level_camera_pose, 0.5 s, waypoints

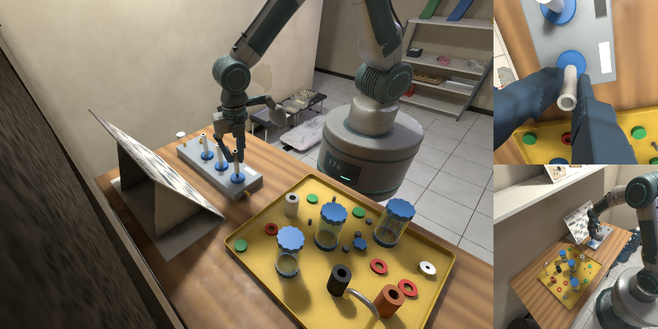R -45 444 575, 0 100 0, 97 0 26, 15. Base. Camera 569, -3 64 77, 100 4 0
R489611394500600500597500526015 B500500500

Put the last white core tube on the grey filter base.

R489614394500600500597500526000
